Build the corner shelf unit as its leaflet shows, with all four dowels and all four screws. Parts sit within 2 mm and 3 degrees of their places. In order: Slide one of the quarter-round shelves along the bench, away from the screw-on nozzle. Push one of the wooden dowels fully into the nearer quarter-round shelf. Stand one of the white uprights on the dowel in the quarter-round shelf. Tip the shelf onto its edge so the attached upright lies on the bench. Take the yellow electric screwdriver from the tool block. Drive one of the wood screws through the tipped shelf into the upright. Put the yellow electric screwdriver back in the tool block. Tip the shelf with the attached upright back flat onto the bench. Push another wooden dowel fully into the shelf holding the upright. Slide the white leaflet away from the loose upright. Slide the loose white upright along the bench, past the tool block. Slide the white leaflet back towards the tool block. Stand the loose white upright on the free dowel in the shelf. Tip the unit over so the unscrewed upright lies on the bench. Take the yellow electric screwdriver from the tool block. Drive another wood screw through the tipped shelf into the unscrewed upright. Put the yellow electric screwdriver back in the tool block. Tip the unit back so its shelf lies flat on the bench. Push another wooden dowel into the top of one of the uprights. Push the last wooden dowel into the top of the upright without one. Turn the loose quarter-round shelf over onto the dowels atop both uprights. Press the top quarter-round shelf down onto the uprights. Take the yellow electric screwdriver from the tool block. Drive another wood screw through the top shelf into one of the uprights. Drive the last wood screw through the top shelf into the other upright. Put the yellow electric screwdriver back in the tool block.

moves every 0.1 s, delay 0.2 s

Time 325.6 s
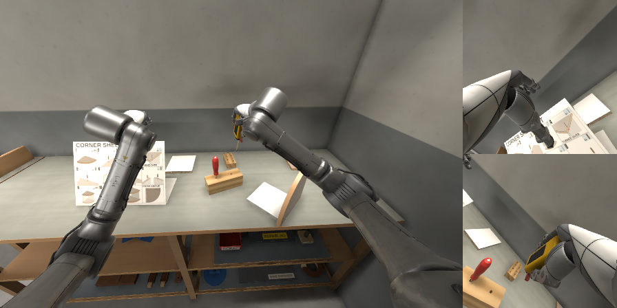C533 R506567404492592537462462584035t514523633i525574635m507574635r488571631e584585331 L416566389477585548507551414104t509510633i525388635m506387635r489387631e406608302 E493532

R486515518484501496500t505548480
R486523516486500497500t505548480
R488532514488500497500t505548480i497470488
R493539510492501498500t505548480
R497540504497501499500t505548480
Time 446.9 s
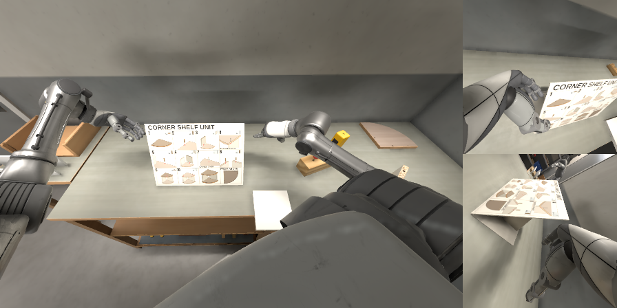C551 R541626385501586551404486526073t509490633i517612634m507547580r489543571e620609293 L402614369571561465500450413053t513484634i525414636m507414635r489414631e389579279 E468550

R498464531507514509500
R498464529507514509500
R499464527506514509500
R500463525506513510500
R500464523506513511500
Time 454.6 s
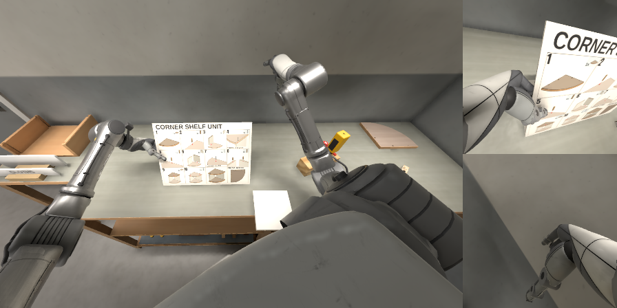C551 R541578421499572569454438564073t509490633i517612634m507547580r489543571e586621321 L426643363571562466502450413000t517460634i525446635m506445634r489446632e396604269 E468550

L531499499t501481492m500503498
L528499498t501481492
L525499498t501481493
L517499499t501481493m500502499
L508499499t501481493
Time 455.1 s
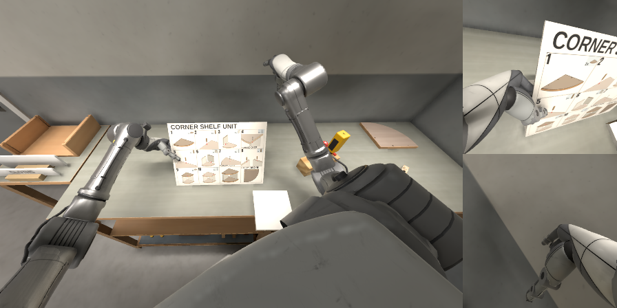C551 R541578421499572569454438564073t509490633i517612634m507547580r489543571e586621321 L441643363571562465501450413000t517460634i526446635m506445634r489446631e401608269 E468550

Lt501481493
Lt501481493
Lt500481493
Lt500490497i498505498m500501499r500502499
Lt500499500i500501500m500501500r500501500
Lt500501500i500499500m500499500r500499500
hold
Lt500500499i500499500m500498500r500498500
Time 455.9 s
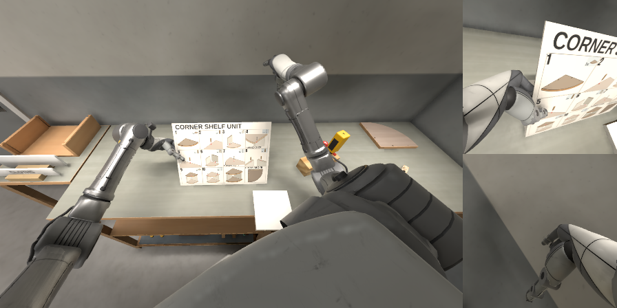C551 R541578421499572569454438564073t509490633i517612634m507547580r489543571e585621322 L443643363571561465501450413000t517462634i526446635m506445634r489446632e402608269 E468550

Lt500500499i500499500m500498500r500498500
Lt499504499i500494499m500494500r500495500
Lt498509500i501485500m500489501r500491499
Lt498511501i500483500m500486501r500485500
Lt498512501i499485501m500486501r500483500
Lt498511500i499488500m500487500r500485500
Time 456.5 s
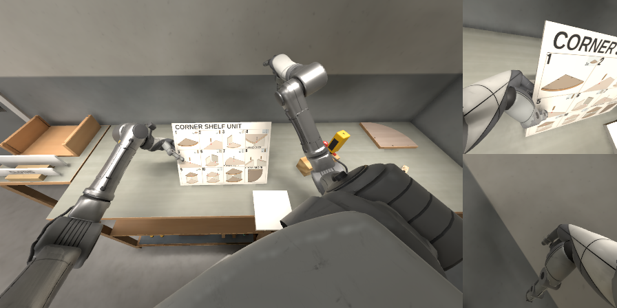C551 R541578421499572569454438564073t509490633i517612634m507547580r489543571e586621322 L443643363571561465501450413011t516466633i526439635m506438634r489440631e402608269 E468550

Lt498511500i499489500m500488500r500487500
Lt498510500i500490500m500489500r500489500
Lt499506500
Lt500502500
Lt500499500
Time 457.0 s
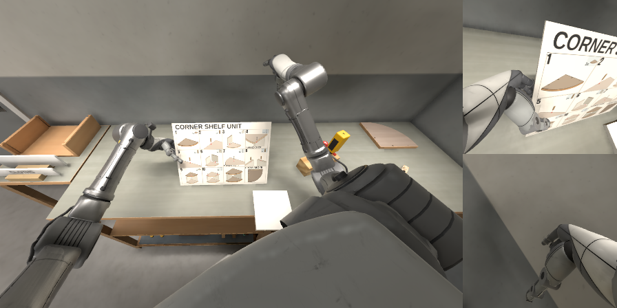C551 R541578421499572569454438564073t509490633i517612634m507547580r489543571e586621322 L443643363571561465501450413052t513485634i525416635m506416635r489416631e402608269 E468550

hold
hold
L494494501t500499500
L487488504
L480481508
L475476511501501500500
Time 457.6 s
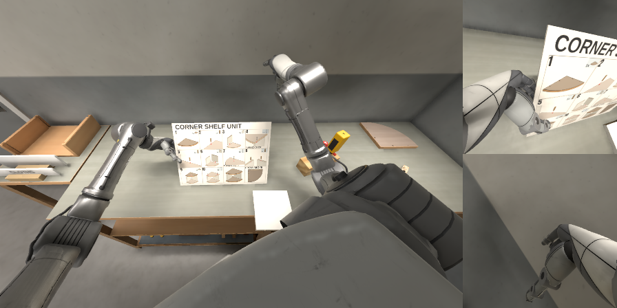C551 R541578421499572569454438564073t509490633i517612634m507547580r489543571e585621322 L442642364571561465501450414054t513484634i525415635m506414635r489414631e402608270 E468550

L475469511
L480463508
L488458504500500500500
L496459500
L499466498
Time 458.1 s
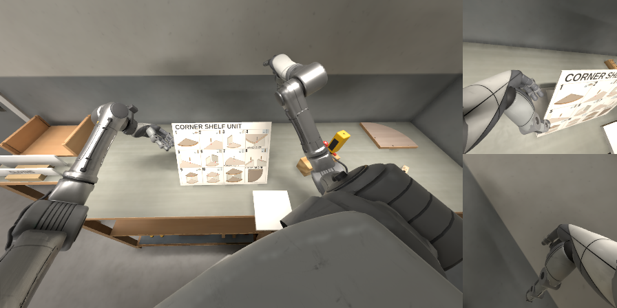C551 R541578421499572569454438564073t509490633i517612634m507547580r489543571e586621321 L431626369571562465500450413053t513484634i525415635m506414635r489414631e398597275 E468550

L500477498
L500488499
hold
hold
hold
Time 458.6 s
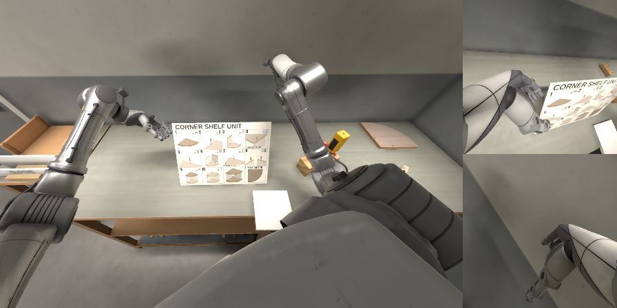C551 R541578421499572569454438564073t509490633i517612634m507547580r489543571e586621321 L430614369570562465500450413053t513484634i525415635m506414635r489414631e395591278 E468550

L492498495502499503500
L482498493503497506500
L470497490505496510500
L463497488507495514500e477499482
L460496487508495515500
